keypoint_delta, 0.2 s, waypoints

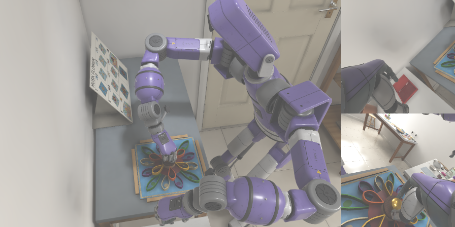R -14 1039 714, 0 100 0, 58 0 -82, 14, tips 14 26 124, 16 67 125, 7 44 67, -10 41 59. L -3 885 388, 0 100 -1, 100 0 -8, 41, tips 15 -8 124, 15 -85 125, 6 -43 74, -10 -41 66. Base. Camera 1106, 0 74 68, 100 1 0

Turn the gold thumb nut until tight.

R500499500512501491487500507t502514497i501486496m500500497r500501499 L500501500496499498505499499t500500500i500500500m500500499r500500499 B500500500
